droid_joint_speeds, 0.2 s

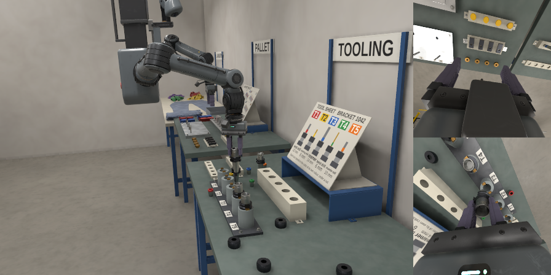R joints -16 103 -2 103 -69 8 41, 362 -559 1058, 0 0 -100, -90 43 0, 31. L joints -41 129 32 117 -62 18 146, 428 345 1125, 0 0 -100, 0 -100 0, 94. Torso joints 529. Base. Camera 59 -1796 1446, 15 96 -25, 98 -16 -5

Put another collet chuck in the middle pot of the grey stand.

[-0.06, 0.00, -0.20, 0.24, 0.27, -0.18, 0.82, 1.00, 0.01, 0.01, 0.01, 0.00, -0.01, 0.01, 0.00, 0.00, -0.005, 0.000, 0.000, 0.00]
